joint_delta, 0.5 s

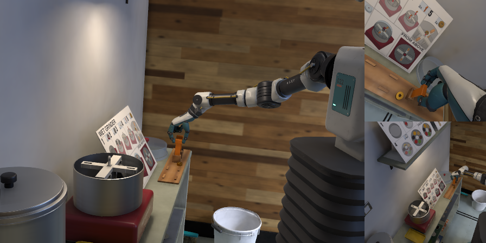R joints 10 62 50 75 -43 -21, 361 -742 116, 0 -1 -100, 93 -36 1, 29, tips 15 23 125, 24 66 125, 6 67 125, -10 40 66, -21 39 59. Torso joints 359. Base. Camera 763 957 692, -23 -94 -27, -97 21 8

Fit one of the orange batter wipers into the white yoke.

R418588618507486666484t501509498i499494499m500496499r500500495l501500495 B500500500
